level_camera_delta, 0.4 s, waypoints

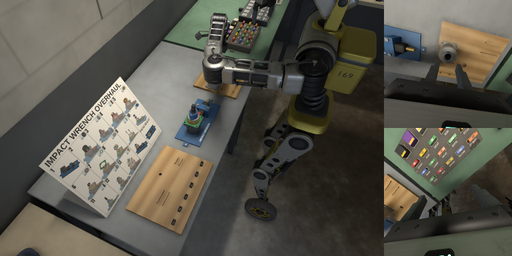R 375 723 1321, 0 100 0, 81 0 59, 110. L 109 762 983, 0 100 0, 41 0 91, 38. Base. Camera 911, 0 79 62, 100 0 0

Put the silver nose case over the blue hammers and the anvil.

R500499500 L500534500501500500500 B500500500
